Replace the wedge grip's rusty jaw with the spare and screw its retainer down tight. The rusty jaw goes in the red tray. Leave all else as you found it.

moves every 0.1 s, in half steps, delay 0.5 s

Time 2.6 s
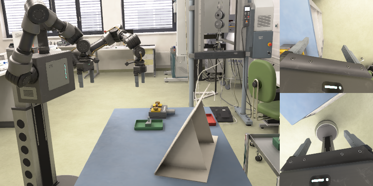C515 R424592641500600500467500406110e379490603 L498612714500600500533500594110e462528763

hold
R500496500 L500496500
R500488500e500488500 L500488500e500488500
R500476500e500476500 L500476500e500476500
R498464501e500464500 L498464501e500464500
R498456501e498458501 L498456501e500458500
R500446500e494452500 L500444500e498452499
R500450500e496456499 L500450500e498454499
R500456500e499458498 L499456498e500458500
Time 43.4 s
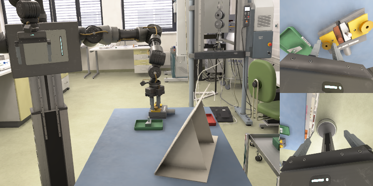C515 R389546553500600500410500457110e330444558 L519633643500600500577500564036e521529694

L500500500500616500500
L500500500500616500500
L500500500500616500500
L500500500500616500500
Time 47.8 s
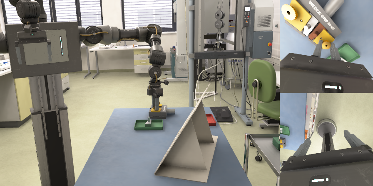C515 R389546553500600500410500457110e330444558 L520633643500600500557500418027e521529694

L500496500500384500500
L500496500500392500500
L500498500500432500500
L498500501500472500500
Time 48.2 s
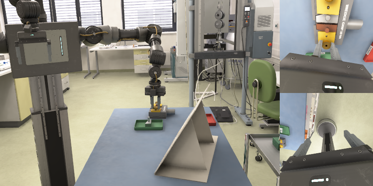C515 R389546553500600500410500457110e330444558 L520632643500600500597500478027e521529694

hold
hold
L500498500
hold
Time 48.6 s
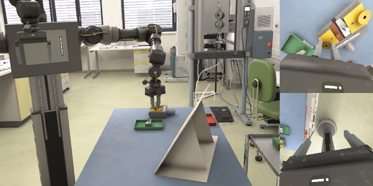C515 R389546553500600500410500457110e330444558 L520632643500600500579500561027e521528694

hold
L500498500
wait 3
L500496500
hold
L498494501
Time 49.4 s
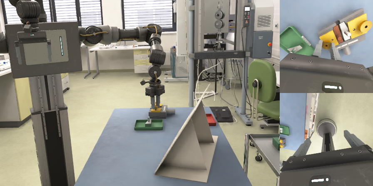C515 R389546553500600500410500457110e330444558 L520632643500600500576500565027e521528694

L498494499
L499488498
L496484499
L483482499
L462486497
L434492495
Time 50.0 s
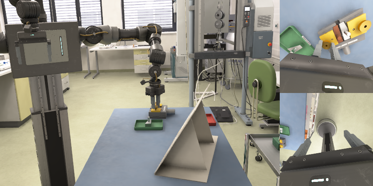C515 R389546553500600500410500457110e330444558 L520631643500600500576500565027e521528694

L414500492
L410518491
L423538494
L453558497
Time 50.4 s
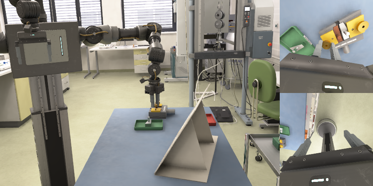C515 R389546553500600500410500457110e330444558 L518628643500600500576500565027e521526694

L483570499
L498564501
L498546501
L500526500
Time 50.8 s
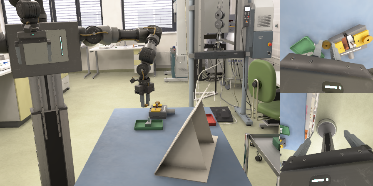C515 R388546553500600500410500457110e330444558 L501630642500600500576500565027e521536692

L498514501
hold
hold
hold
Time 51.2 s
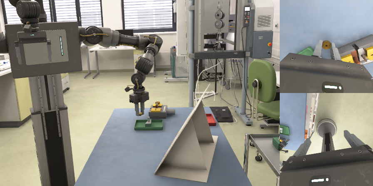C515 R389546553500600500410500457110e330444558 L497642641500600501576500565027e520545690

L502500499500500500514
hold
hold
hold
